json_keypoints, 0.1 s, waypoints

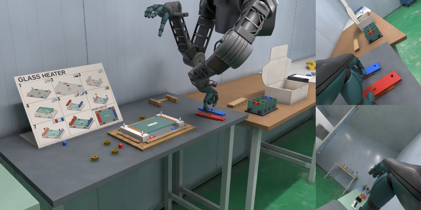R 419 41 449, 46 54 -70, 44 54 71, 96, tips 15 -12 123, 21 106 124, 4 106 125, -13 107 122. L 154 68 44, -1 0 -100, 77 64 -1, 28, tips 16 -17 107, 16 -76 107, 6 -43 75, -10 -40 66. Base. Camera 746 1420 546, -22 -92 -31, -97 24 0
{"right": {"points": [364.0, -23.6, 533.0, 393.5, 9.9, 407.4, 445.0, 73.1, 489.9], "thumb": [15.0, -12.0, 123.1], "index": [21.1, 105.7, 124.2], "middle": [4.0, 106.3, 125.3], "ring": [-12.5, 106.7, 121.6]}, "left": {"points": [154.7, 68.4, 164.3, 172.5, 83.6, 44.2, 135.6, 52.9, 44.4], "thumb": [16.2, -16.9, 106.6], "index": [16.4, -76.3, 107.5], "middle": [6.2, -43.5, 74.6], "ring": [-10.3, -39.9, 65.5]}, "base": [0.0, 0.0, 0.000]}

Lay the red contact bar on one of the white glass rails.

{"right": {"points": [363.6, -23.2, 534.1, 393.8, 9.8, 408.5, 445.5, 72.8, 491.2]}, "left": {"points": [153.2, 67.8, 139.0, 170.8, 84.1, 19.0, 135.1, 53.0, 18.9], "thumb": [16.0, -16.4, 106.2], "index": [16.4, -76.5, 107.6], "middle": [6.3, -43.5, 74.7], "ring": [-10.3, -39.9, 64.7]}, "base": [0.4, 0.2, 0.000]}
